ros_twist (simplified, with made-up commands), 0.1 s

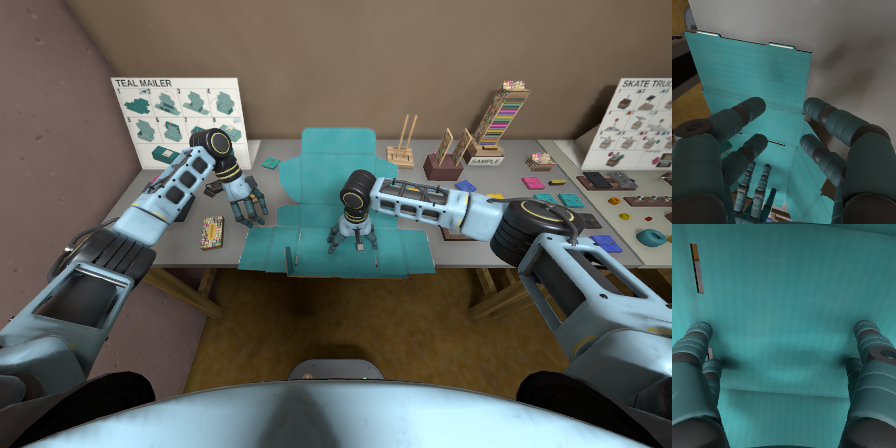R 465 -48 835, 0 0 -100, -10 99 0, 112, tips 19 -67 131, 19 66 132, -19 66 131, -19 -66 131. L 521 231 886, -25 -27 -93, 96 3 -27, 30, tips 18 23 132, 19 -23 131, -19 -23 131, -19 23 131. Base. Head 0 54. Camera 124 1 1407, 58 0 -81, 0 -100 0

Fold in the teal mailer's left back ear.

right_twist: {linear: {x: 0.000, y: 0.000, z: 0.000}, angular: {x: 0.00, y: 0.00, z: 0.00}}
right_gripper: {position: 0.112}
right_thumb: {thumb_x: 0.000, thumb_y: 0.000, thumb_z: 0.000}
right_index: {index_x: 0.000, index_y: 0.000, index_z: 0.000}
right_middle: {middle_x: 0.000, middle_y: 0.002, middle_z: -0.011}
right_ring: {ring_x: 0.000, ring_y: 0.000, ring_z: 0.000}
left_twist: {linear: {x: 0.012, y: 0.000, z: -0.007}, angular: {x: 0.00, y: 0.00, z: 0.05}}
left_gripper: {position: 0.031}
left_thumb: {thumb_x: 0.000, thumb_y: 0.000, thumb_z: 0.000}
left_index: {index_x: 0.000, index_y: 0.000, index_z: 0.000}
left_middle: {middle_x: 0.000, middle_y: 0.000, middle_z: 0.000}
left_ring: {ring_x: 0.000, ring_y: 0.000, ring_z: 0.000}
cmd_vel: {linear: {x: 0.000, y: 0.000}, angular: {z: 0.00}}
head: {pan: 0.00, tilt: 0.00}
